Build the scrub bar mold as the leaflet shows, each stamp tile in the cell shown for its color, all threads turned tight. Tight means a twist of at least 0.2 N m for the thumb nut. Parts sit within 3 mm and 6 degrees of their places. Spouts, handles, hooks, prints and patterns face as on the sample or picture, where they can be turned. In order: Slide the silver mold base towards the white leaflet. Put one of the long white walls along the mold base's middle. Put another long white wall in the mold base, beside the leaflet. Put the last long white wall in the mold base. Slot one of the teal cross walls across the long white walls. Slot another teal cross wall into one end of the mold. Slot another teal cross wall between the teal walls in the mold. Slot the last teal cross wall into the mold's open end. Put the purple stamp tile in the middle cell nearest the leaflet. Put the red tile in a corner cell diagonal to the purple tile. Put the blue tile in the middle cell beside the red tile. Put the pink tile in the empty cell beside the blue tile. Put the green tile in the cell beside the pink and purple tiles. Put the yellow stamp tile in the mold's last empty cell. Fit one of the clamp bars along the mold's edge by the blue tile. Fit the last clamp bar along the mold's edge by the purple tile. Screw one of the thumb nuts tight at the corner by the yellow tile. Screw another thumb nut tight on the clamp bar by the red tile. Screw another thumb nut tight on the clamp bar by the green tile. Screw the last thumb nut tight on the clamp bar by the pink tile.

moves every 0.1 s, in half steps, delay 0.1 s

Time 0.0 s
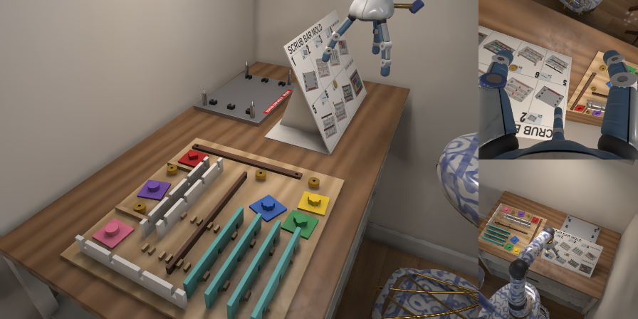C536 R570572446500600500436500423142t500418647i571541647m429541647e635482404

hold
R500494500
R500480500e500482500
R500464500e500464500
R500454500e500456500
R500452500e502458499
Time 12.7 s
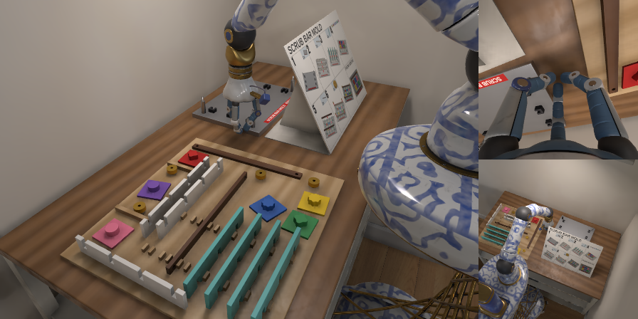C536 R500622453500600500402500481009t500487647i511506646m489506646e541501411

R506498490500494500500
R506498490500494500500
R506500490500494500500
R506500488
R505500486500496498500
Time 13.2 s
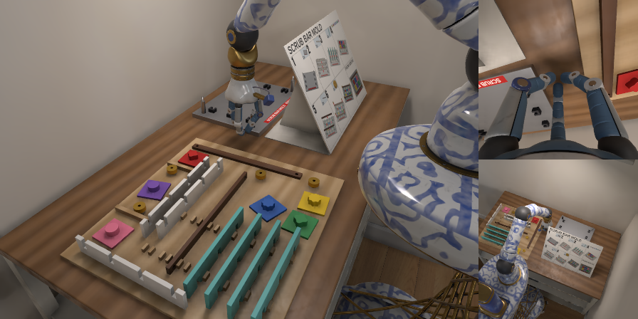C536 R501622450500600500403500475009t500487647i511506646m489506646e541500411

R507500486500494498500
R507500488500494500500
hold
R501500498
hold
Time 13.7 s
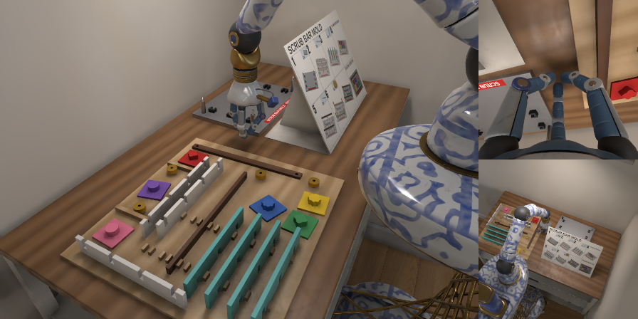C536 R502622447500600500404500471009t500487647i511506646m489506646e542498409

hold
R500480500498502500500
R500460502498506500500
R501444506500516500500
R500438508500526500500
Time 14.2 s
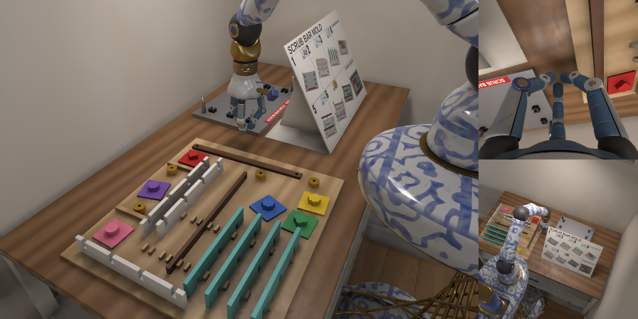C536 R503616448500600499403500475009t500487647i511506646m489506646e544496409

R498446511500534500500
R499462513500536500500
R497476513500536498500
R497482513500538500500
R499488513500538500500
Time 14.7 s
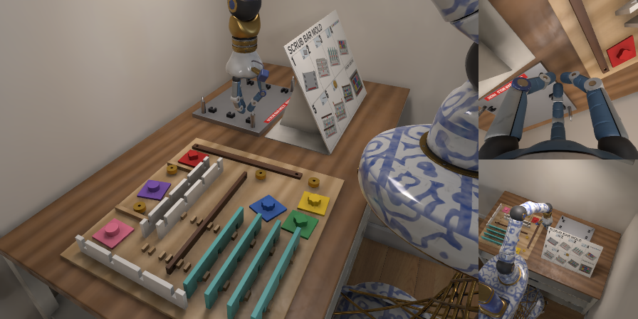C536 R502605451500600500400500508009t500487647i511506646m489506646e546491405

R499492513500536500500
R499494513500536500500
R499496513500536500500
R499498513500536500500e486510495
R499500513500536500500e486512495
